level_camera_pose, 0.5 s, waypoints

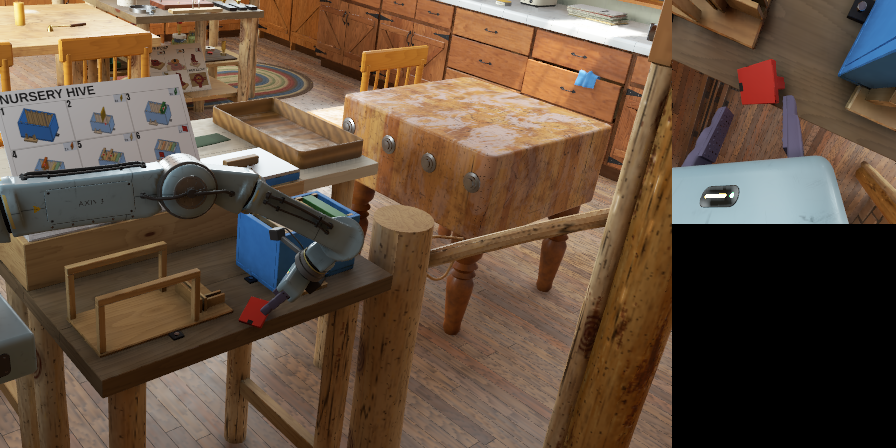R -37 798 1324, -59 79 19, 27 -3 96, 62. Base. Camera 852, 4 43 90, 99 -10 0
R491699581441579519527497596062 B500500500

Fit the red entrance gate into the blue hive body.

R484694582459591494462489592062
